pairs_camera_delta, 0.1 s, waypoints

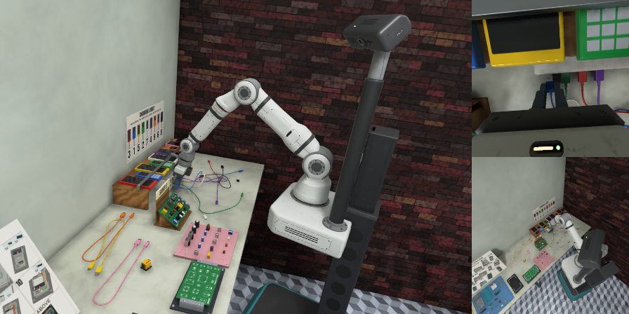R -285 137 1514, -33 86 39, 17 -35 92, 15. Base. Camera 1549, 12 -92 -37

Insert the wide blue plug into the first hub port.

position x=-7 y=-2 z=-1 grip=-15 | base forward=+0 left=+0 turn_left=+0.0
